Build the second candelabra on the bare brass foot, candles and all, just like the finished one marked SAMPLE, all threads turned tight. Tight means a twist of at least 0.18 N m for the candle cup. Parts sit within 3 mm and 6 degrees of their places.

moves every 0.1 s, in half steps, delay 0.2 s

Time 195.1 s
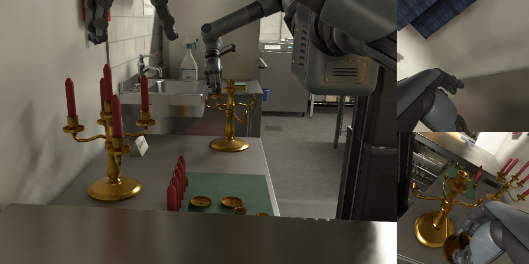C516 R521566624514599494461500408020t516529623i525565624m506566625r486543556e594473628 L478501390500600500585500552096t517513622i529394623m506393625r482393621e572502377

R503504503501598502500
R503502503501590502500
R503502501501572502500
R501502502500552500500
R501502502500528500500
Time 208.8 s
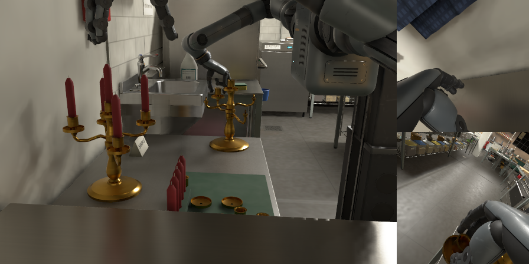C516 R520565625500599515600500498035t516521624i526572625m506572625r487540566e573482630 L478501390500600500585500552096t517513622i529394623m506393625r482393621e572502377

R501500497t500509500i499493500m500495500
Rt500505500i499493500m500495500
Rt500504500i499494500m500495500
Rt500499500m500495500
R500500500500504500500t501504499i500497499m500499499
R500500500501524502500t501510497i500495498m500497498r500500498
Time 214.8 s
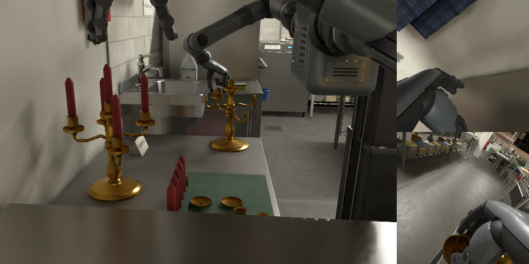C516 R521566625500599515600500498034t516521624i526572625m506572625r487540566e573482630 L478501390500600500585500552096t517513622i529394623m506393625r482393621e572502377

Rt500504500i500496500m500495500
R502500499t500499500i500497500m500496500
Rt500501500i500499500m500499500
R502500499500504500500t500507499i500499500m500498499
R500502500500524500500t501514497i500497499m500496498r500500497e495494498
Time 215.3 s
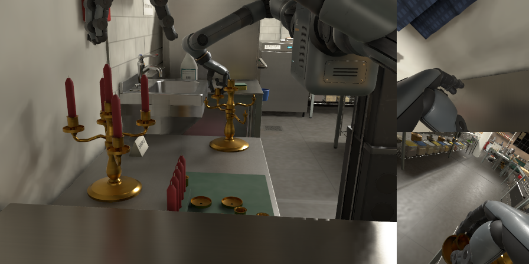C516 R521566624500599515600500498024t517524624i525565624m506565625r487540566e573482630 L478501390500600500585500552096t517513622i529394623m506393625r482393621e572502377

R498502501500548500500t501518495i500495498m500494497
R498500501500572500500i500494498r500500497
R500500500500588500500i499493498m500492497r500500497
R500500500500596500500r500500497
R500498500498600501500r500500497
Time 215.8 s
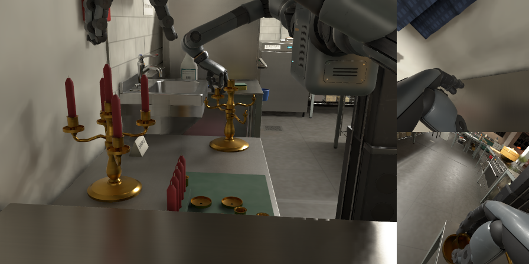C516 R520566624508599513586500449021t517527623i525565624m506565624r487540562e572481630 L478502390500600500585500552096t517513622i529394623m506393625r482393621e572502377

R500498500498602501500t502516496r500500497
R501498502500602500500
R501498502501602502500r500501498
R501498502501602502500
R501500502500600500500
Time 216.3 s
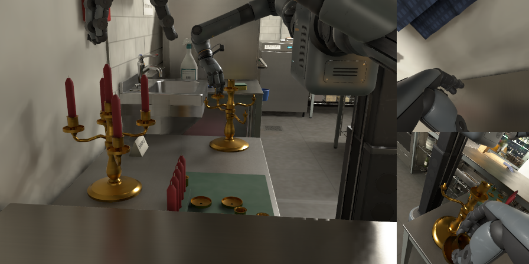C516 R521566624515599502517500401021t516527623i525565624m506565624r487540559e580479631 L478501390500600500585500552096t517513622i529394623m506393625r482393621e572502377

R501500502498602501500r500501499
R503498501501602502500e582472478
R503500501501600502500
R502500499501596502500
R502498499501588502500
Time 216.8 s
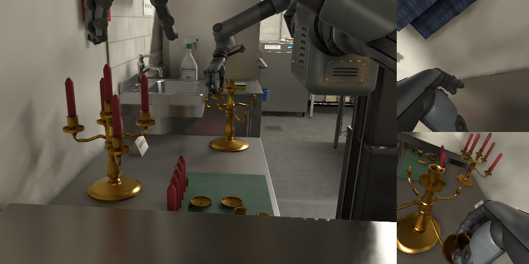C516 R520566624510599488422500437021t517527623i525565624m506565624r487542557e603470625 L478501390500600500585500552096t517513622i529394623m506393625r482393621e572502377

R500500500501572502500
R500500500500552500500
R500498500500528500500
Rt501511497i500495499m500494498r500501499
hold
